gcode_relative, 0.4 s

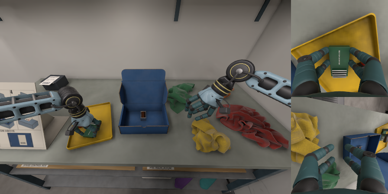R 451 -202 966, -1 43 -90, -1 90 43, 24, tips 18 -20 131, 19 20 131, -19 20 131, -19 -20 131. L 442 278 844, 0 0 -100, 12 99 0, 46, tips 18 30 130, 19 -32 131, -19 -31 131, -19 31 131. Base. Camera 138 0 1328, 76 0 -65, 0 -100 0

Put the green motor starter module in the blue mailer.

T1 G91 G1 X-0.4 Y0.3 Z0.2 A0.0 B0.0 C0.0 S24.4
T2 G91 G1 X-0.5 Y-18.5 Z68.8 A0.0 B0.1 C2.1 S31.3
